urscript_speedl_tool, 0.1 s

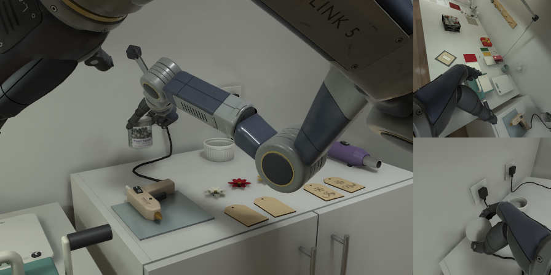R -163 245 993, -62 68 39, 54 0 84, 57, tips 15 10 125, 23 83 126, 6 81 125, -10 43 56, -22 42 51. L -147 52 357, -13 52 84, 91 -27 31, 96, tips 15 12 123, 21 -106 124, 4 -106 125, -13 -107 122, -28 -104 102. Camera 386, 0 28 96, 100 1 0

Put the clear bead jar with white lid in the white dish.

speedl(in_tool([-0.080, 0.189, -0.088, -0.22, 0.00, 0.22]), a=5) # right
rq_move(143) # right
set_thumb([0.000, 0.000, 0.000]) # right
set_index([0.000, 0.000, 0.000]) # right
set_middle([0.000, 0.000, 0.000]) # right
set_ring([0.000, 0.000, 0.000]) # right
set_little([0.000, 0.000, 0.000]) # right
speedl(in_tool([0.000, 0.000, 0.000, 0.00, 0.00, 0.00]), a=5) # left
rq_move(0) # left
set_thumb([0.000, 0.000, 0.000]) # left
set_index([0.000, 0.000, 0.000]) # left
set_middle([0.000, 0.000, 0.000]) # left
set_ring([0.000, 0.000, 0.000]) # left
set_little([0.000, 0.000, 0.000]) # left
